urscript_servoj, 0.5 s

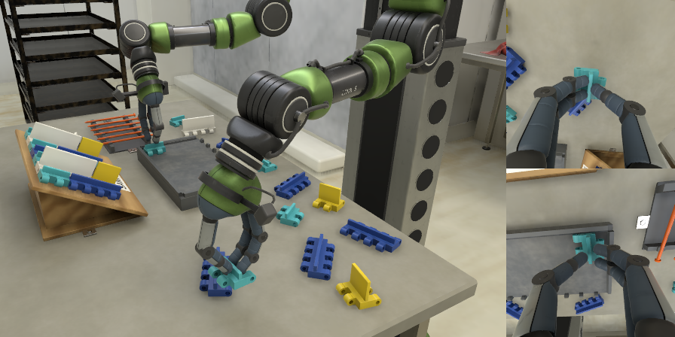R joints 12 4 84 39 -97 80, 478 -233 74, -1 0 -100, 0 -100 0, 8, tips 0 -13 145, 12 13 146, -12 13 146. L joints 15 6 84 8 -50 166, 557 332 83, 0 1 -100, 100 7 0, 2, tips 0 8 144, 12 -10 146, -12 -11 146. Torso joints 826. Base. Camera 802 807 482, -46 -78 -42, -86 50 1
servoj([0.2091, 0.0746, 1.4642, 0.6883, -1.6888, 1.3912]) # right
rq_move(238) # right
set_thumb([0.000, -0.013, 0.145]) # right
set_index([0.012, 0.013, 0.146]) # right
set_middle([-0.012, 0.013, 0.146]) # right
servoj([0.2534, 0.1022, 1.4595, 0.1474, -0.8748, 2.9020]) # left
rq_move(251) # left
set_thumb([0.000, 0.008, 0.144]) # left
set_index([0.012, -0.010, 0.146]) # left
set_middle([-0.012, -0.011, 0.146]) # left
set_torso([0.826])
set_base([0.000, 0.000, 0.0000])

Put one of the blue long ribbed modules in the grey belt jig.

servoj([-0.0316, -0.1196, 1.7249, 0.6999, -1.6636, 1.5276]) # right
rq_move(211) # right
set_thumb([0.000, -0.020, 0.146]) # right
set_index([0.012, 0.019, 0.147]) # right
set_middle([-0.012, 0.019, 0.146]) # right
servoj([0.0138, 0.0167, 1.5984, 0.4656, -1.0897, 2.3594]) # left
rq_move(255) # left
set_thumb([0.000, 0.001, 0.142]) # left
set_index([0.012, -0.005, 0.144]) # left
set_middle([-0.012, -0.005, 0.144]) # left
set_base([0.000, 0.000, -0.0001])
